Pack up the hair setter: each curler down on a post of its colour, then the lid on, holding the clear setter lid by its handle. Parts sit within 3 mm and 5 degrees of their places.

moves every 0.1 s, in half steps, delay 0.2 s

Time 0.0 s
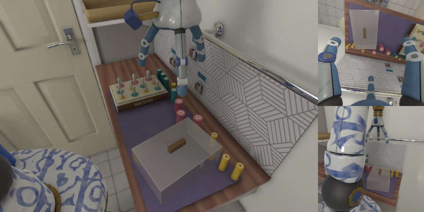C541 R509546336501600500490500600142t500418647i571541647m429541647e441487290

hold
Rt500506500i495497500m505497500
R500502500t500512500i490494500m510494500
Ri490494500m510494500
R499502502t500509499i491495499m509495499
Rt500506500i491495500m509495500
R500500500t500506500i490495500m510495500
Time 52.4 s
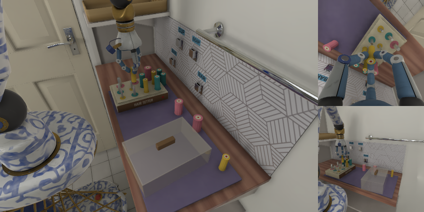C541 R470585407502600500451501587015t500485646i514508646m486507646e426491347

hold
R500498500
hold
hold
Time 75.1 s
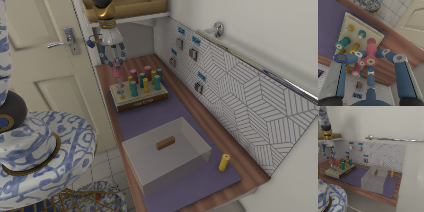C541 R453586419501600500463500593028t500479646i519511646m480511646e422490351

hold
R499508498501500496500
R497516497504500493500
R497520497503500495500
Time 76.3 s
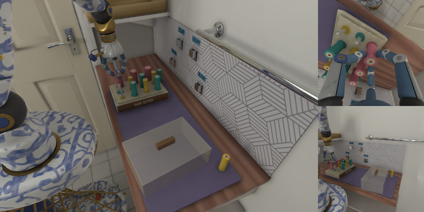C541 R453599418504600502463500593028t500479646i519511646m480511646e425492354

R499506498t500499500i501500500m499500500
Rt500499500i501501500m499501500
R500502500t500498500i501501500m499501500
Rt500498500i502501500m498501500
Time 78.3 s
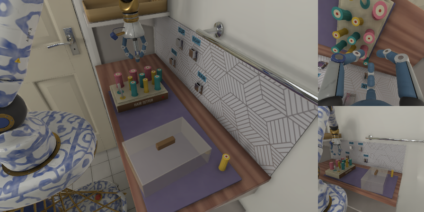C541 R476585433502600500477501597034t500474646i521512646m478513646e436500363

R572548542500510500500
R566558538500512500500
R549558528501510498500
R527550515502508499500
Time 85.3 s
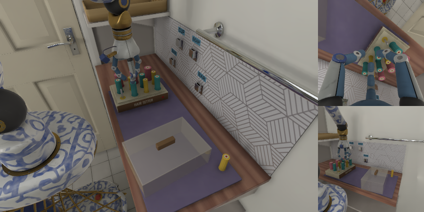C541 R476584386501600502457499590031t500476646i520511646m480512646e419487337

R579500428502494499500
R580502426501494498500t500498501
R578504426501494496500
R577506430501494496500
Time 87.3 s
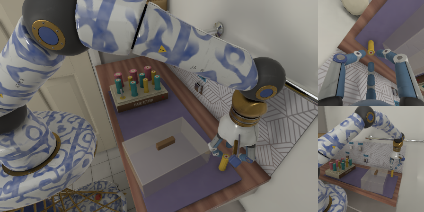C541 R545603320504599509438495579030t500477646i520512647m480512647e465516318

R500510500
R500520500
R500534500
R500540500t500502500i497498500m502498500
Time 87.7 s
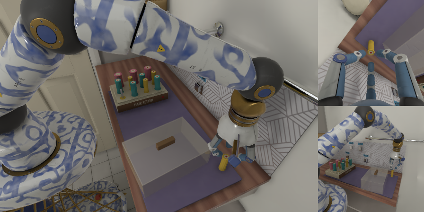C541 R545604320505599509438496579030t500477646i520512647m480512647e466516318

R500530500t500505500i496497500m504497500
R500514500i495497500
Rt500505500i495497500m505498500
Rt500505500i496498500m505498500
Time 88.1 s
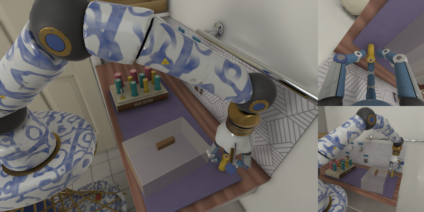C541 R546611320505599509438496579027t500479646i518511647m481510647e467518317

R500500500t500503499i495498498m505498498
Rt500507496i490494494m510494494
R500498500t500511494i484491490m515491490
R500480500
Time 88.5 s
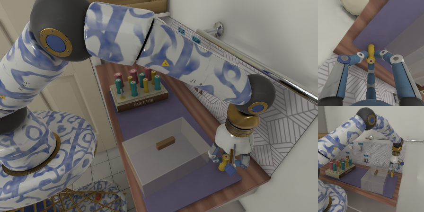C541 R546611320505599509438496579017t500483647i514508647m486509647e468518317

R500456500t500511495
R498428501500502500500m513492493
R492408506498504501500
R473408524
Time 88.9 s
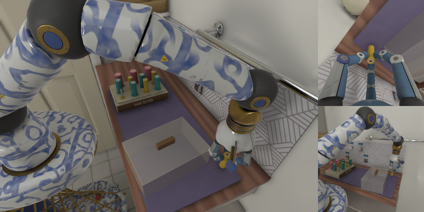C541 R545605320505599509439496579015t500484646i514507646m487508645e465515318

R452422541498502501500
R436442555498502501500
R427458563498504501500
R424470567499504504500
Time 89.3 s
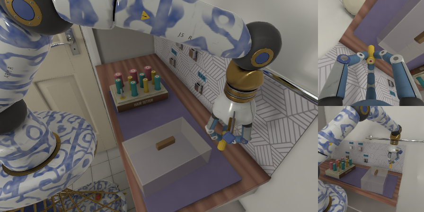C541 R538587326505600507441497580015t500484646i513507646m487508645e454504322

R422478568499502504500
R422484568499502504500
R419488569497504503500
R419492569
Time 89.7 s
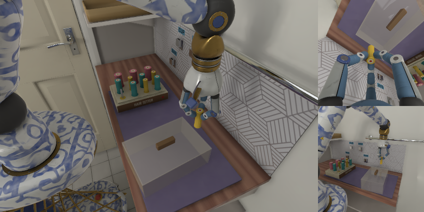C541 R524581339504600506442498582015t500484646i513507646m487508645e444496327

R419496569499502502500
R419496569499502502500
R419498569499504504500
R419502569497504503500
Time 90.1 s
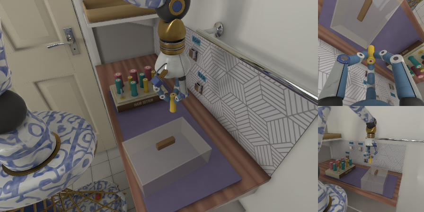C541 R505580356504600504445498583015t500484646i513507646m487508645e428489332

R422504568
R421504570499502502500
R420506568499504504500
R419508569
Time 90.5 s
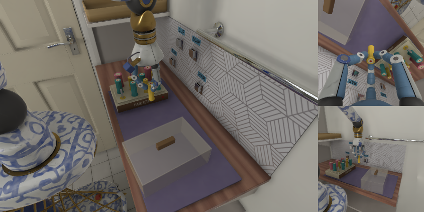C541 R488580371503600502447500585015t500484646i513507646m487508645e419486335

R419510569499502502500
R422514568499504502500
R427516563498504501500
R443518551
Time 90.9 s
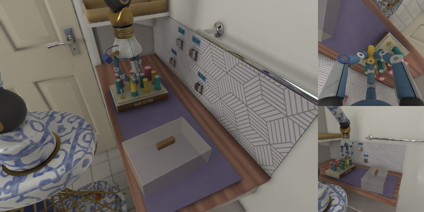C541 R472582385502600501448500586015t500484646i513507646m487508645e415486336

R460516535499502502500
R481510516
R495504503501500502500t500512494m512491493
hold
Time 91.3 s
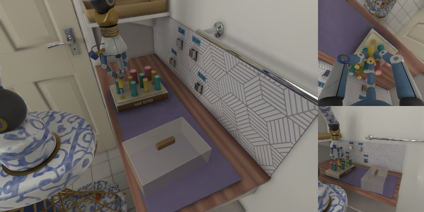C541 R459586397502600500451501587015t500484646i513507646m487508645e415486339

hold
R501506498
R501516498
R501522498
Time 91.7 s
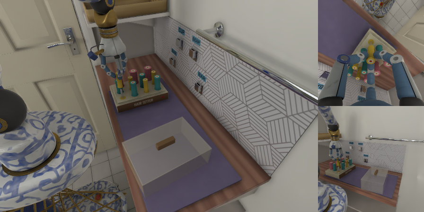C541 R459586397501600500450500587015t500484646i513507646m486507645e415486339

R500524500
R499528498
R499532498
R499532498
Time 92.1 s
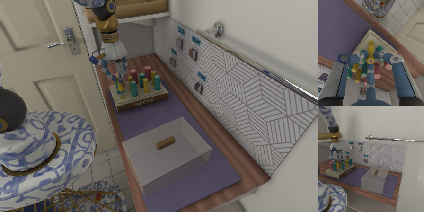C541 R459591397501600500450500587015t500484646i513507646m486507645e417487341

R498530499
R498524499
R499518498t500509496i490494495m510494495
R499512498t500503499i496498499m503498499
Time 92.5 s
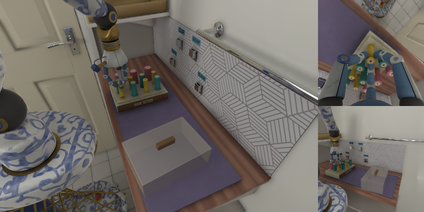C541 R459598396501600500450500587015t500484646i513507646m486507645e421488342

R500506500t500499500i501500500m499500500
R500502500t500499500i501501500m499500500
Rt500498500i502501500m499501500
Rt500498500m498501500
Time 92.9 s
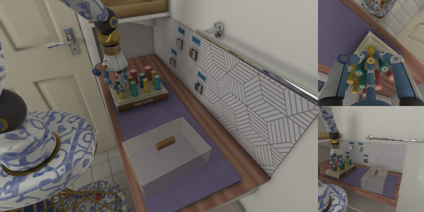C541 R459600396501600500450500587017t500483646i514508646m485508646e422488343

Rt500496500i503501500m497502500
Rt500498500
R500500500t500498500i503502500
R500490500t500498500m498501500
R500470500i502502500
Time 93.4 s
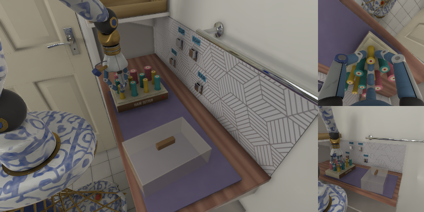C541 R459600396501600500450500587024t500479646i517509646m483510646e422488343

R508452486m498501500
R525438461
R541444441t500497500i503502500m497502500
R551462425
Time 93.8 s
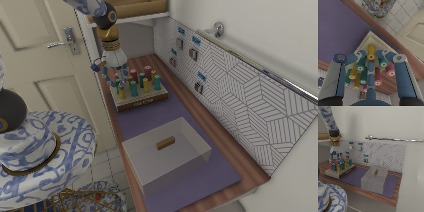C541 R459595395501600500450500587028t500478646i519511646m481511646e418487341

R558482416
R558494414498502499500
R559500412
R557504412
